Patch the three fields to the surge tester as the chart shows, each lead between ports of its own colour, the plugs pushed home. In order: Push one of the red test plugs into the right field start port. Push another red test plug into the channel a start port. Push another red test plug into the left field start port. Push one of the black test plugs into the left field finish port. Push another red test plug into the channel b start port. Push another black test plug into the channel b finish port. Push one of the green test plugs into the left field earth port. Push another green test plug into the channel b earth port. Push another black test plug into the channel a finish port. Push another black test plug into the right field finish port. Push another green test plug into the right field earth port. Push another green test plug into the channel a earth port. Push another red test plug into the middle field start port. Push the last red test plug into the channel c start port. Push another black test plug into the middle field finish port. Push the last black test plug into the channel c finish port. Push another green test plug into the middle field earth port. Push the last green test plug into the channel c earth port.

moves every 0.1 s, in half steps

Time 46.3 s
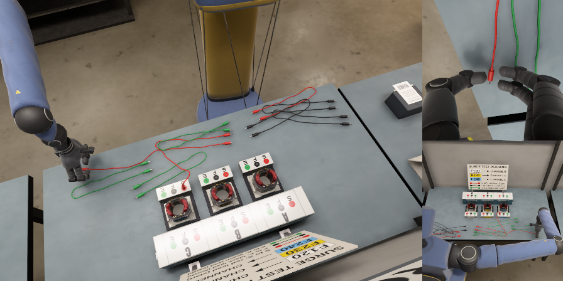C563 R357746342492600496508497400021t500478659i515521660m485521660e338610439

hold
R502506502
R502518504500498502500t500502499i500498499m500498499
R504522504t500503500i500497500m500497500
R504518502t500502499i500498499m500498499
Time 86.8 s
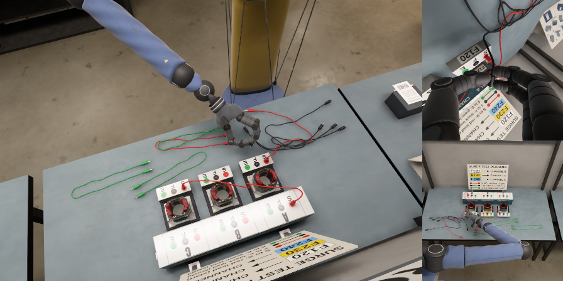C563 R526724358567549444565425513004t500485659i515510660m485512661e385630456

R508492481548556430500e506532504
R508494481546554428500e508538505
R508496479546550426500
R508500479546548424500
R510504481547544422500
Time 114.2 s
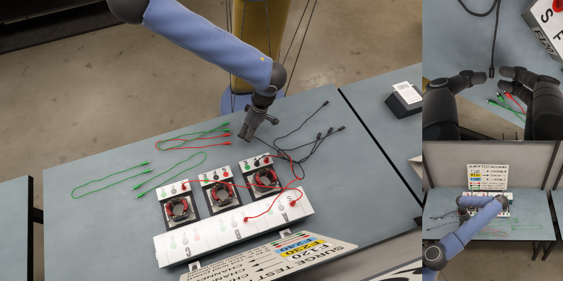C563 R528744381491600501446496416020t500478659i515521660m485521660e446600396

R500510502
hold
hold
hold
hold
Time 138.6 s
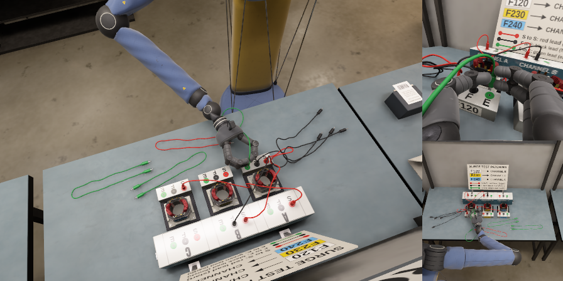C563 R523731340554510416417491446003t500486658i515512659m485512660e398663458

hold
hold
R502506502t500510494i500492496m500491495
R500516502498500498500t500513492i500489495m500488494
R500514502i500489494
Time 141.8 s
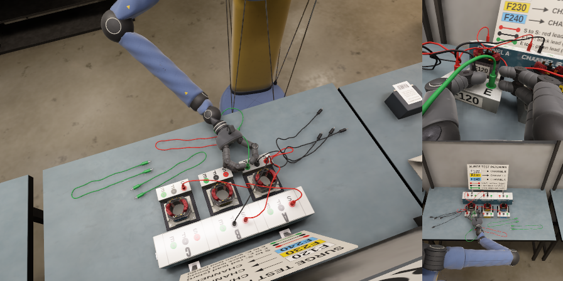C563 R522739340554508416416491446022t500477659i515521660m485522660e400667458

R490486523m500502501
R483480535m500499501
R479468534501496508500m500496500
R484446525500486524500
R486438523500474544500m500497499
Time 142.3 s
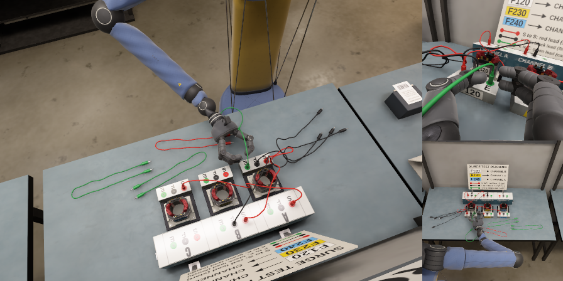C563 R518732347556513418420485443021t500478659i515521660m485522661e392658462

R481446537503466560500e437366515
R476458552504460571500
R477468564504454575500
R482480575504450575500t500500499
R491496580504446575500
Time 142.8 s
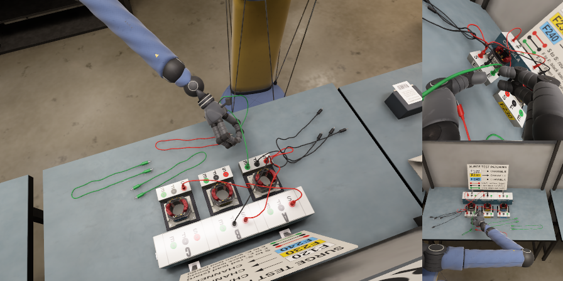C563 R513723361561552440467448421020t500478659i515521660m485521660e379628468

R501512580506440575500
R508526575506436573500e525478440
R514534571506432573500e542490411
R517536560506432571500e564502387
R518536548506432567500e581508372
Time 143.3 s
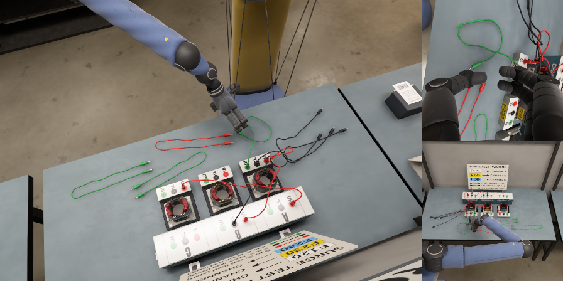C563 R514732382540587472548454426020t500478658i515521660m485521660e386623452

R515538533507438563500
R512542523507444559500e607526372
R511542513508452551500
R509538507509466541500
R508528503506480529500e572500430
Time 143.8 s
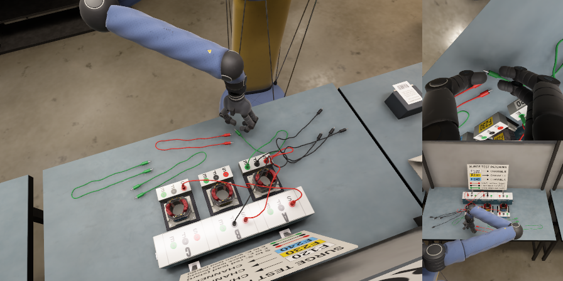C563 R515744388506599489590490458020t500478658i515521660m485521660e410629424

R504512502503490514500e539494463
Re515496485
hold
R502498502500500502500
hold
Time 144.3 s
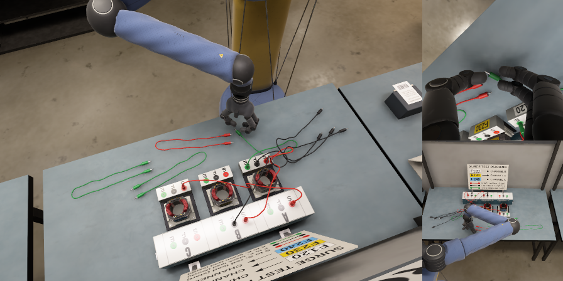C563 R516745388500600490593496462020t500478658i515521660m485521660e416628419

R504492500500490502500
R502474500498466502500
R502462500498442504500
R502462500498422506500e488474505
R504468498497408508500e492472501
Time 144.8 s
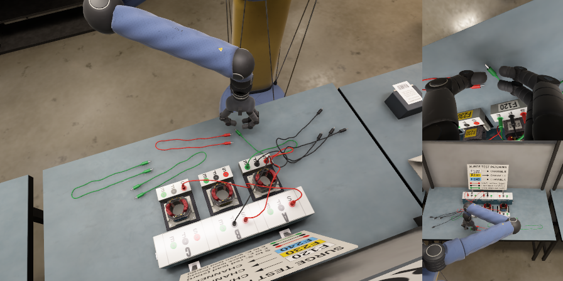C563 R516740387501599489600499502020t500478658i515521660m485521660e414624419

R502478494499404510500e494478500
R502486494501404510500e502484496
R504492494501406510500e504486494
R504494494501406510500e507488493
R502496496501404510500
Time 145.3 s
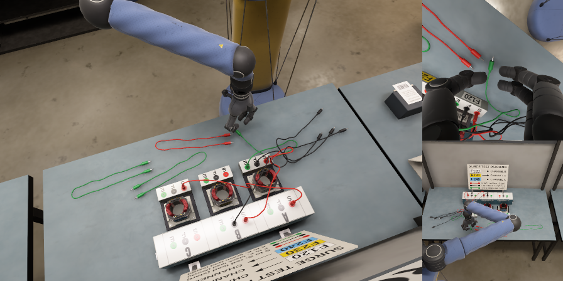C563 R516737385502600491561506579020t500478658i515521660m485521660e415618417

R502494496501404510500
R502494496501406510500e509486491
R504498496503406510500
R504498496503404508500
R504498494503404508500e509490491
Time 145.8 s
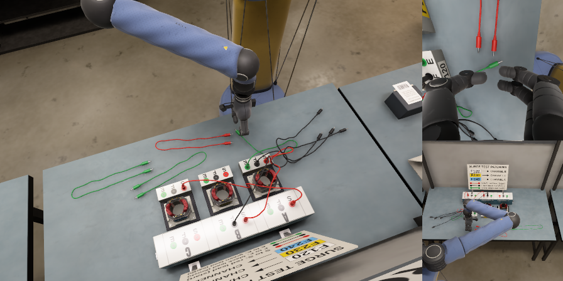C563 R517736384500600494475506597020t500478658i515521660m485521660e418616414

R502498496503404508500
R502498498505406506500e513486489
R502498496505406506500
R502500496505404506500
R504502498505404506500e515488487
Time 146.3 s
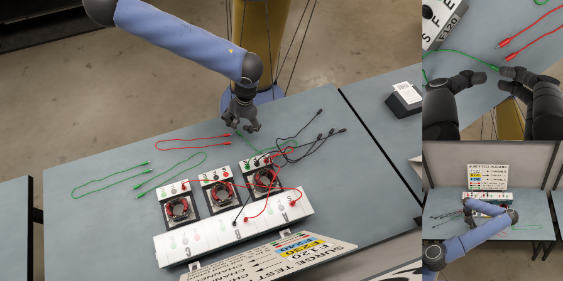C563 R517737382497600498408498540020t500478658i515521660m485521660e423612410

R504504498506404504500
R502506498508406505500
R502514500510408505500e523496484
R504526500512410505500e528496480
R504530498512424503500
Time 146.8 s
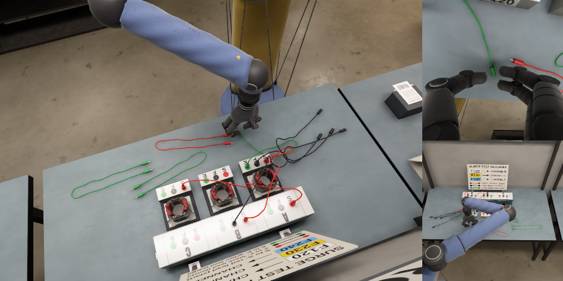C563 R517741381493600502411495454020t500478658i515521660m485521660e429609405

R502528500510446503500
R500518502504470502500
R502506504
R502498504500498500500
hold
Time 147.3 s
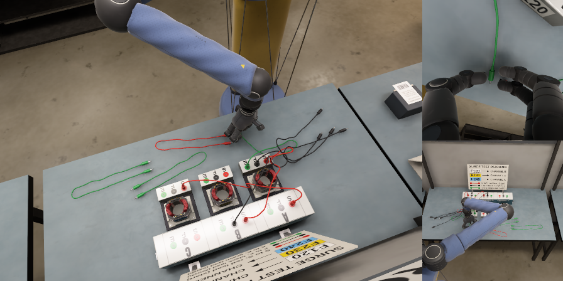C563 R517746381491600504427496432020t500478658i515521660m485521660e433611403

Ri500499500m500499500
R502506502t500501500i500499499
R502518504498498500500t500503499i500497499m500497499
R502522504t500501500i500499500m500499500
R502520502t500503499i500497499m500497499
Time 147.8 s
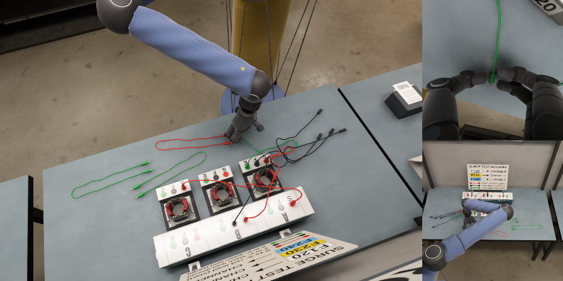C563 R517749382491600504428496431017t500480658i515519660m485519660e433613403

R502514502t500499501i500501500m500501500
R502510502t500502499i500498499m500498499
R502504502t500499501i500500501m500500501
Rt500502500i500498500m500498500
Rt500504499i500496499m500496499
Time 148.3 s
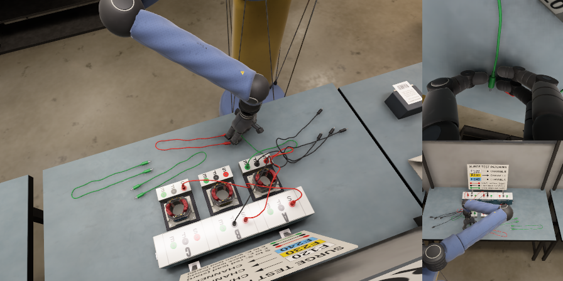C563 R517752381491600504427496431015t500480658i515518660m485518660e434615403

Rt500505498
Rt500506497i500495498m500495498
R502498502t500505498i500496499m500496499
Rt500498503i500497502m500501502
Rt500496503m500502502
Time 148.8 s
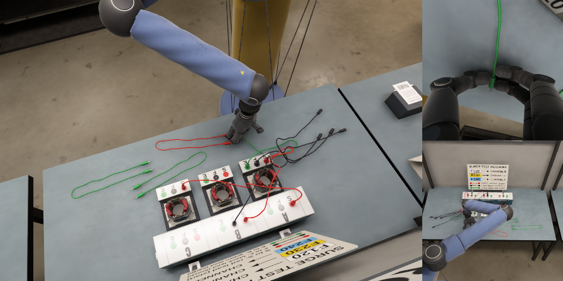C563 R517752381491600504427496431005t500486657i515513659m485514659e434615403

Rt500496502i500497501
Ri500495500
hold
Ri500496500
Ri500496500
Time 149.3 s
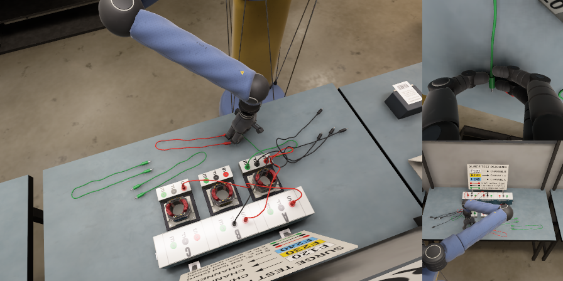C563 R517752381491600504427496431008t500482658i515508660m485515660e433615403

Rt500502500i500499500m500499500
Rt500505498i500498499m500497498
Rt500508497i500497498m500494498
Rt500508496i500495497m500493497
R502494502
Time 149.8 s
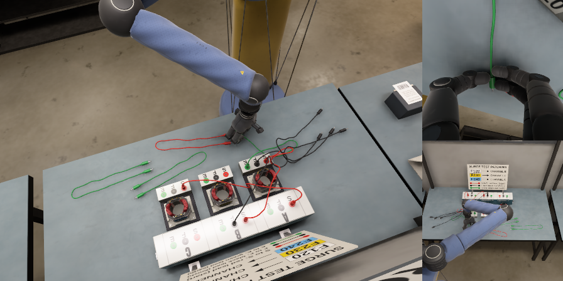C563 R517752381491600504427496431004t500484658i515507659m485514660e433615403

R502488502
R502478502t500507497
R502468502
R502460502
R502456502
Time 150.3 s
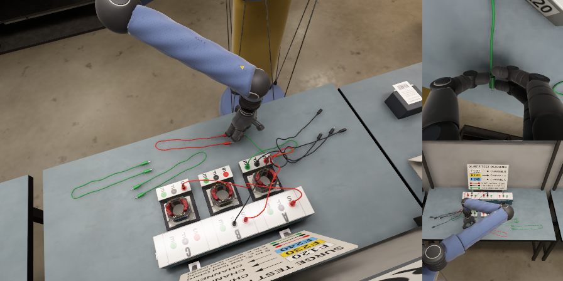C563 R517746381491600503427496431004t500485658i515507660m485514660e432611404

R502466502e498480500
hold
hold
hold
hold
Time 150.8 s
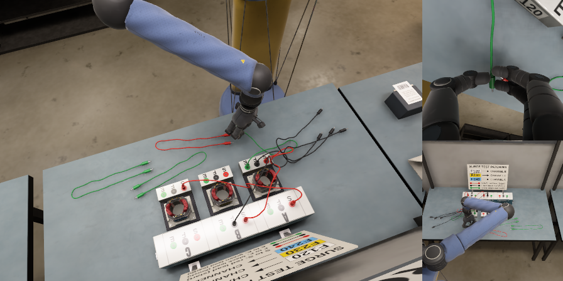C563 R517742381491600504427496431004t500485658i515507660m485514660e432608404

R502494502500504500500
R502478502497522494500t500508496i500493497m500493497
R500462500493544485500t500509496
R498446498494568475500i500492496m500492496
R502434494495586467500
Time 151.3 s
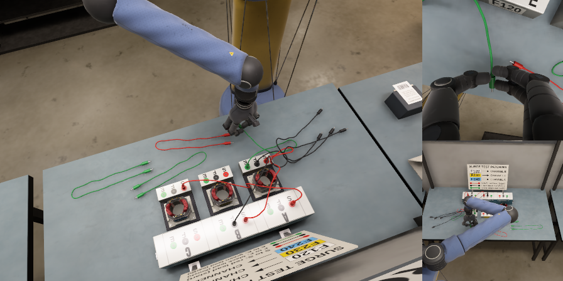C563 R517735381502600501410502457003t500486658i515508660m485514660e421608411

R505428490497592464500t500508496m500493497e403500584
R507428485501594462500m500493497e413500583
R512430477507594460500e417502583
R512430473511592459500t500509495e429506578
R511428467514590457500e435506577
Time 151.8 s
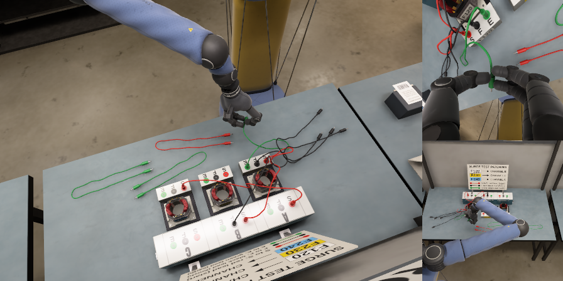C563 R520717375532594489415534541002t500485659i515507660m485513660e399607431

R511430463518590455500e444510572
R512428457522588452500e452506564
R510430453526586450500
R508430447530582448500
R507432440533580447500
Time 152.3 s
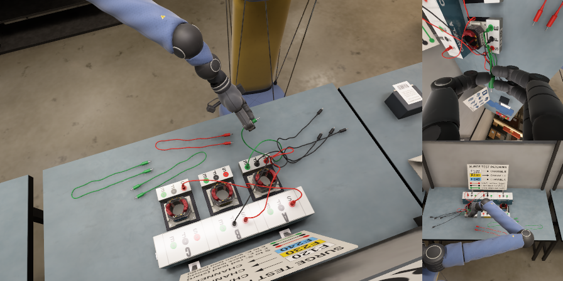C563 R522700363552581474482540590002t500485659i515507660m485513660e388609446

R505436434535578445500
R500444432539576443500
R496454429543572439500e486512525
R490464425545570440500
R485474420547568438500
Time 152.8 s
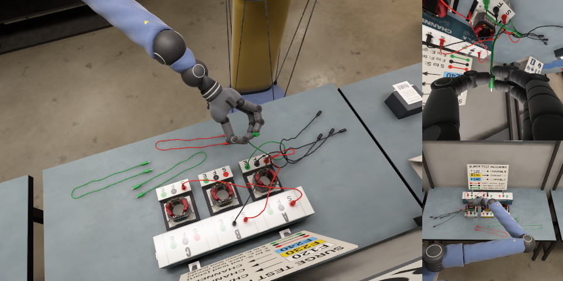C563 R522684342566561457563486577002t500485659i515507660m485513660e385612451

R479486418549566436500
R473490415550562434500
R471496417550560432500
R467500417550558430500e508534495
R467500417550554428500
